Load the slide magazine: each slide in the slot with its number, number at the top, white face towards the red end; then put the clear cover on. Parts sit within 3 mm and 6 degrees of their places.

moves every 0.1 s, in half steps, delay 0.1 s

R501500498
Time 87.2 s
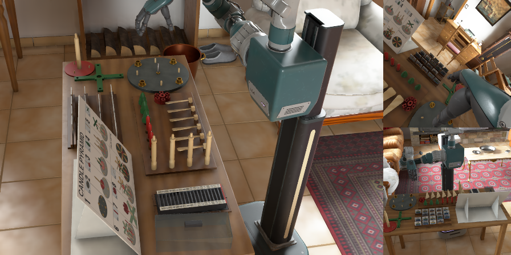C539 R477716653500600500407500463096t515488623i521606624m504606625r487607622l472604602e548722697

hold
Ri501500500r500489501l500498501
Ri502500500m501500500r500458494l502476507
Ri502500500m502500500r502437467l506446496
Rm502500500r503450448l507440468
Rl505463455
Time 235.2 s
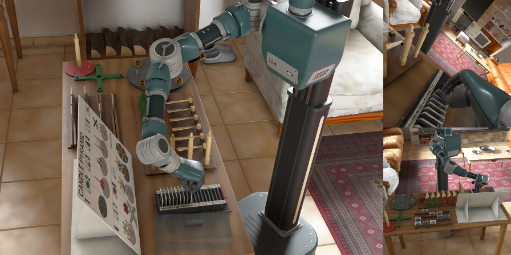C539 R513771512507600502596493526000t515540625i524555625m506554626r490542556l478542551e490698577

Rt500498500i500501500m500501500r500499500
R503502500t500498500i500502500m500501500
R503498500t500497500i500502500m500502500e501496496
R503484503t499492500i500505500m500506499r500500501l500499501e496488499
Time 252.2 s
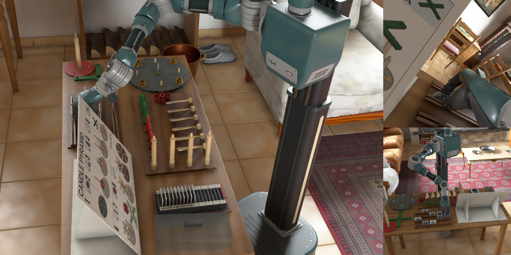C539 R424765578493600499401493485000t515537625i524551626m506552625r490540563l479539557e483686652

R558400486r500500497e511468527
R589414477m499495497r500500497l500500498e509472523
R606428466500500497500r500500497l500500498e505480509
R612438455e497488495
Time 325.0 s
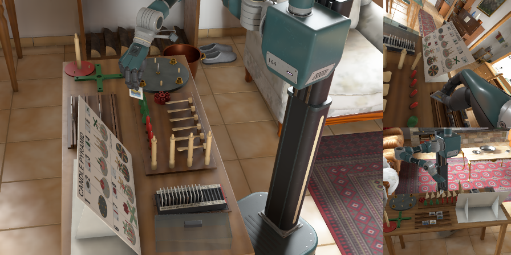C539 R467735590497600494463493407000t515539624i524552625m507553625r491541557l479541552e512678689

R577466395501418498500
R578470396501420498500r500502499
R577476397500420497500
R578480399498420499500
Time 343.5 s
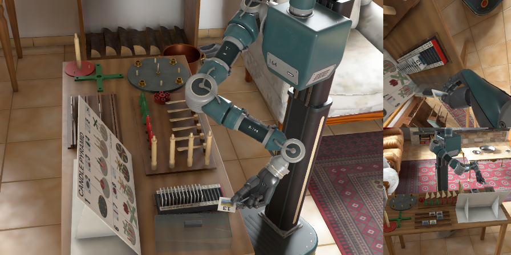C539 R545764494421509440504599509000t515540625i524554625m506553626r490542556l478542551e517715556

R502540501500504503500e519550521
R502536501500504503500e519546521
R500530503e516536518
R500520503502502501500e511526515
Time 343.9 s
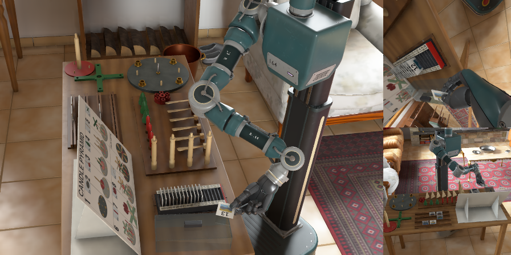C539 R545771494418508443503599510000t515540625i524554625m506553626r490543556l478542551e521724560

R502510501e508520512
R502506501e505516509
R502502501e505514509
Rt500509497m500495497e505514509
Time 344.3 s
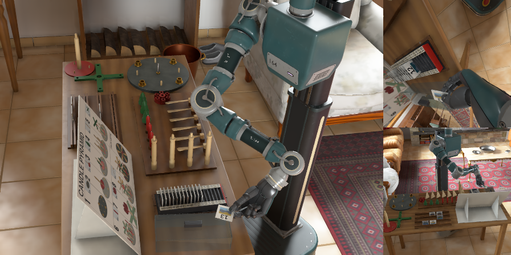C539 R545774494418508444502599510000t515540625i524554625m506553626r490543556l478542551e523729563

hold
hold
hold
Rt500505498i499498499m499497499
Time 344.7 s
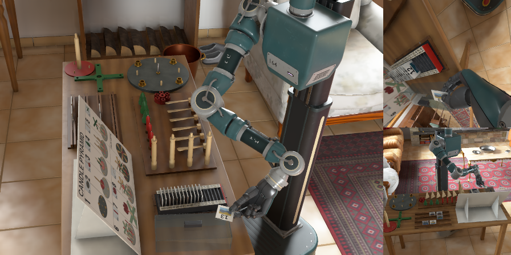C539 R545774494418508444502599510000t515540625i524554625m507553626r490543556l478542551e523730564

Rt499500500i500499500m499500500e503508505
Rt500499500i500501500m500501500
Rt500499500i500502500m501502500
Rt500498500i500503500m501502500
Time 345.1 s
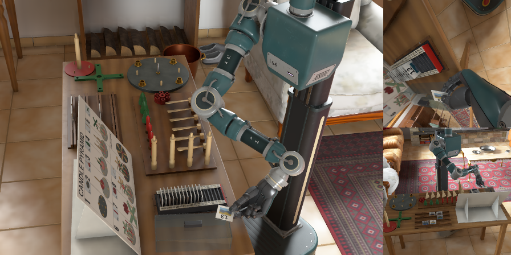C539 R545774494418508443502599510002t515538625i524555625m507554626r490543556l478542551e524731565

Rt500497500i500503500m500503500
Rt500492499i500508500m500509499r500498503l500500502
Rt500488499i500513500m499513499r500497504l500499503
Rt500484500i500517501m499516500r500498506l501498506
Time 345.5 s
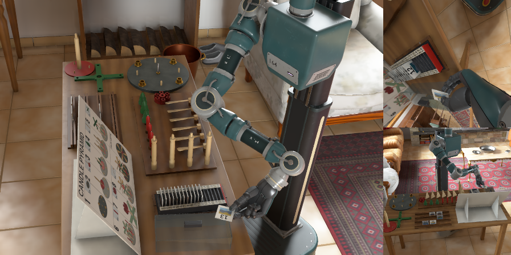C539 R545774494418508443502599510013t515533624i524561625m507561625r490542558l478541552e524731565

Rt500483500i500518500m500517500
Rt500482500i500518500m500517500r500500502l500500503
Ri500511500m500513500r500500502l500500502
Ri500504500m500513500r500500502l500500502
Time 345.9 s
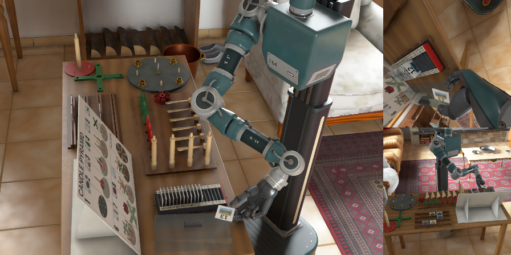C539 R544774493418507444502599510054t515512624i524584626m507577626r490540563l478540557e524731564

Rm500512499r500500502
Rm500513499r500500502
Rm499513499l500499501
Rm499513498
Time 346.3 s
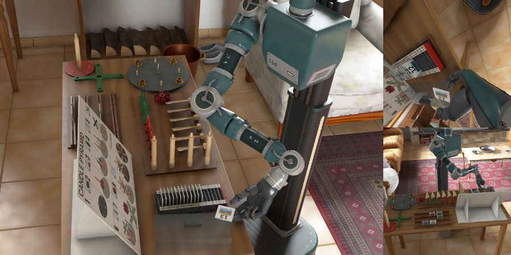C539 R544773493418507444502599510062t515507624i524586626m507582626r490540565l478539559e523731564

Rm499513498
Rm499513498e506510505
Rm500514498
Rm500514498e510518510
R509510505e511522515
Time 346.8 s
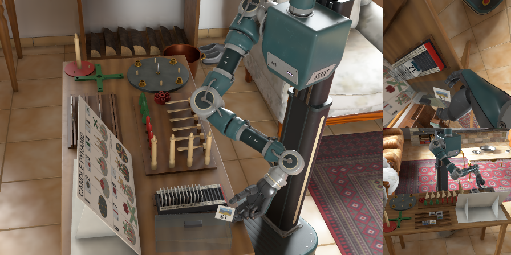C539 R544773493418508444502599510062t515507624i524586626m506584625r490540566l478539560e523732565

R514510509m499514499e514522514
R521510515m499515499e515522513
R533506522e516516506
R543504530e517508498
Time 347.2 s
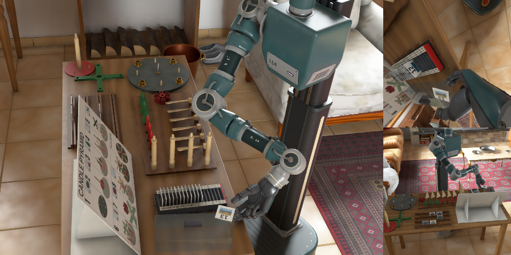C539 R545773494418508444503599510064t515507624i524586626m506586626r490540566l478539560e525735567

R541490529503500500500m500510498
R530472520505500494500
R517456511512502482500m500502499
R505452504522502467500m500491501
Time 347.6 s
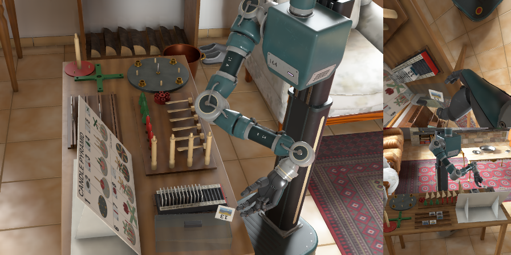C539 R553769499418513444507599513070t515507624i524586626m506598624r490540566l478539560e527736567

R496456499529504456500m501489502
R488464495531504450500m501491501e471474491
R487472494531506450500e458454481
R485476490530510452500m500498500e454442477
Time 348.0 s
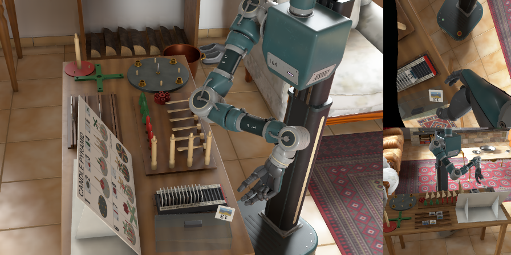C539 R552762499427549451537587532064t515507624i524586626m507587625r490540566l478539560e524733566

R485480490528516450500e458442481
R483482489525522451500e460444485
R483486489524526452500e462446489
R482490488521530453500e463448495
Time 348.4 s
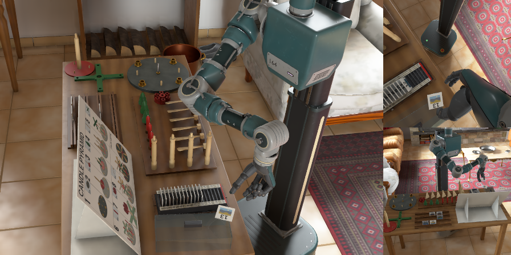C539 R549759498446579471567561541063t515507624i524586626m507586625r490540566l478539560e515721562

R482492488517534454500e462454502
R480494489513538456500e461460509
R479498491510540456500e463468516
R478502489506542458500e462472523
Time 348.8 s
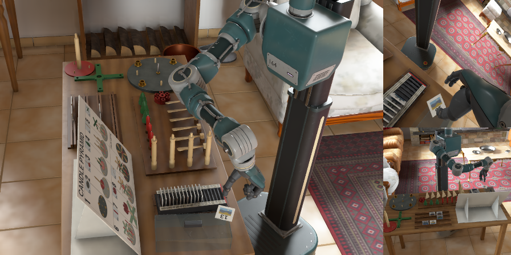C539 R546758496470595493591531527063t515507624i524586626m507586625r490540566l478539560e507712562

R478506489503544461500e466490532
R478512489500546466500e474516538
R479520491499544473500e484532538
R481530492499536486500e493530531
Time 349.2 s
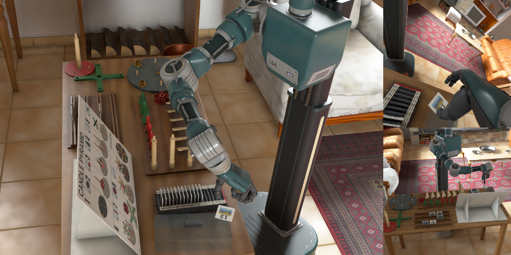C539 R542760494496600501600504496063t515507624i524586626m507586625r490540566l478539560e500710568

R486532491498524496500e499520517
R495528493
R498518496
R500508500
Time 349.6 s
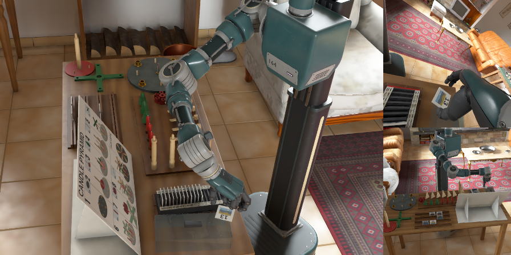C539 R540766492500600500598500482063t515507624i524586626m507586625r490540566l478539560e500714572

R502502501
hold
hold
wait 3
Re491476495
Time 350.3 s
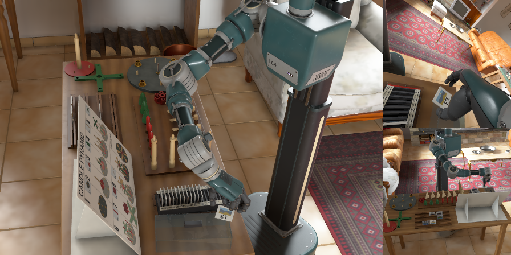C539 R539767492500600500598500482063t515507624i524586626m507586625r490540566l478539560e500715572

Re480450489
R498498499e479440488
Re483440486
R501498498e489440485
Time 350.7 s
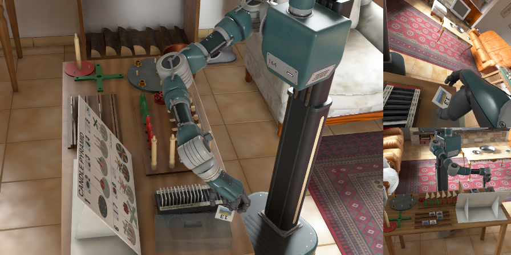C539 R540767492500600500598500483063t515507624i524586626m507586625r490540566l478539560e497707571

R501496498e493438484
Re498440480
R501498498498500499500e501442483
Re504456485
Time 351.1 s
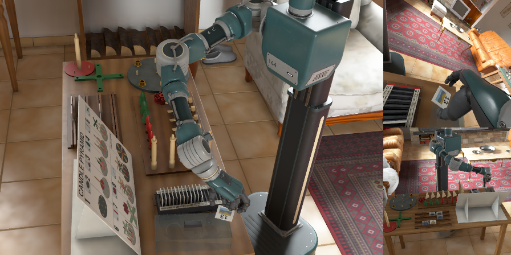C539 R540767492500600501598500483063t515507624i524586626m507586625r490540566l478539560e495694567

hold
hold
R503510503499510502500
R503522503499516502500
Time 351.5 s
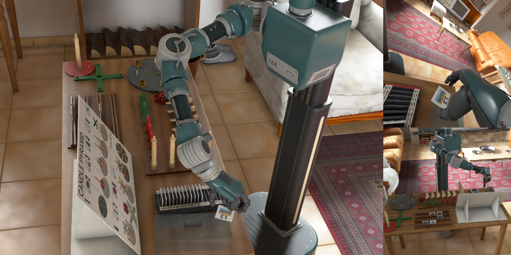C539 R540767492500600500598500482063t515507624i524586626m507586625r490540566l478539560e495688565

R503526503500512500500
R503522500
R503516500
R503510500
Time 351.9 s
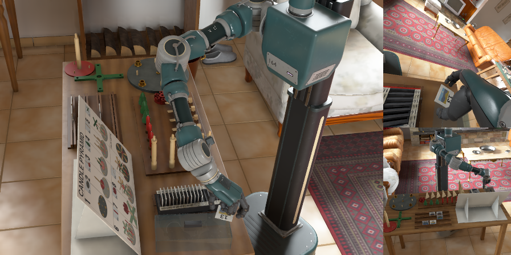C539 R540772492500600500597500475063t515507624i524586626m507586625r490540566l478539560e495690567

R502504501
hold
hold
Rt500506500i500495500m500495500
hold
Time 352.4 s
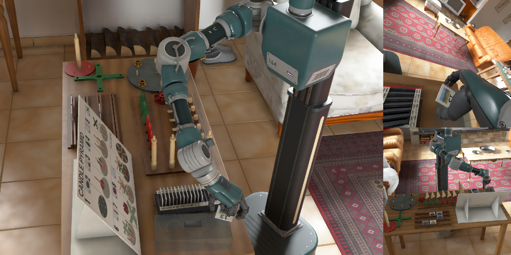C539 R540773492500600500597500475063t515508624i524585626m507586625r490540566l478539560e495691567

Ri500495500m500495500
Rt500505500i500495500m500495500
Ri500495500m500495500
Rt500504500i500495500m500495500
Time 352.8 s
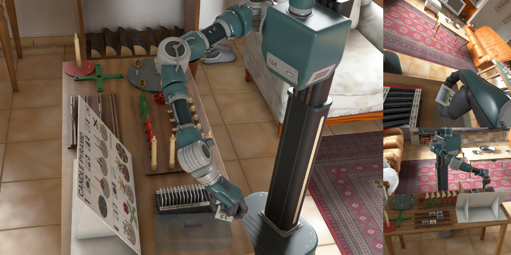C539 R540773492500600500597500475049t515514624i524578626m507579625r490540566l478539560e495691567

Rt500499500i500499500m499500500
Rt501505500i500498500m500499500l501501499
Rt501508499i500497499m500498499r500500497l501500497
Rm500497499l501500497
Rt500508499i499496499m500495499r500500497
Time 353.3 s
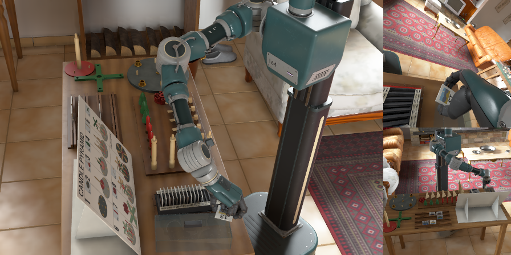C539 R540773492500600500597500475047t515515624i524577625m506577625r490540564l479539558e495691567

Rr500500497l500500497
hold
Rr500500497
Rr500501498l500501498
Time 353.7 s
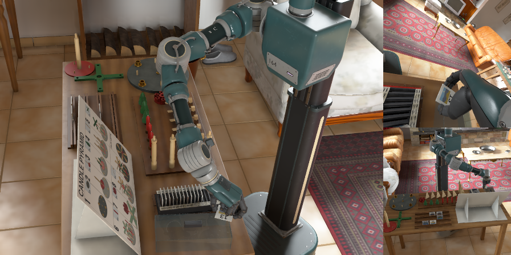C539 R540773492500600500597500475046t515516624i523577625m506577625r491540560l479539555e495691567

hold
hold
Ri500496500r499501499l500501499
hold
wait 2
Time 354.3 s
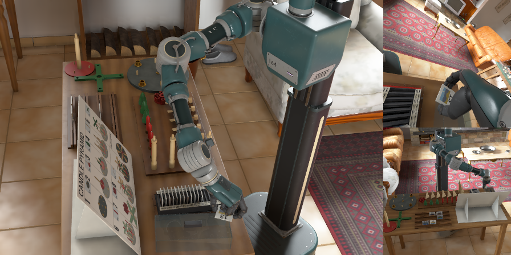C539 R540773492500600500597500475046t515516624i524577625m506577625r490541558l478541552e495691567

R504500501e498528512
Re499550517
R503502503e502558520
R502500501502500501500e506556518
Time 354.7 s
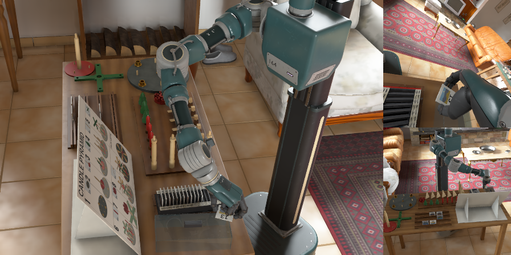C539 R540773492500600500597500475046t515516624i524577625m506577625r490541558l478541552e495696568

R503502503r500501499e510558516
Re513556516
R503498503
R502496501
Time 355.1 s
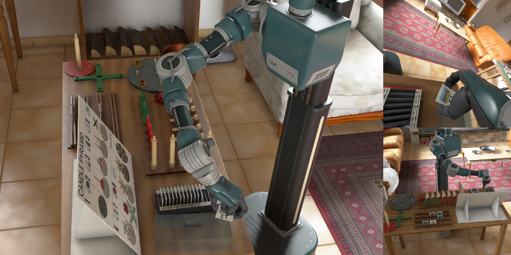C539 R540773492500600500597500475046t515516624i524577625m506577625r490542558l478541552e496708572

R503492500
R503488500500502500500
R503488500498510499500
R503490500498522499500
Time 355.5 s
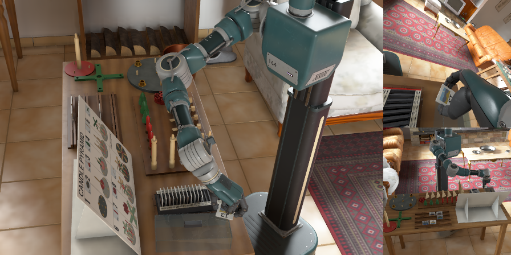C539 R540771492500600500596500474046t515516624i524577625m506577625r490542557l478541552e496708573

R503494500497538500500
R503498497496552499500
R503500497493560499500
R504502498493564499500
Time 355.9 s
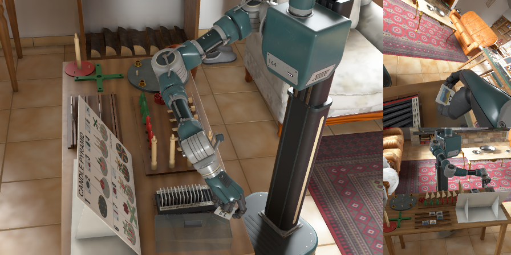C539 R540770492500600498584499446046t515516624i524577625m506577625r490542557l478541552e492708578

R504500498494566498500
R505500497494566498500e491506524
R505500497496566499500
R507502495496566499500
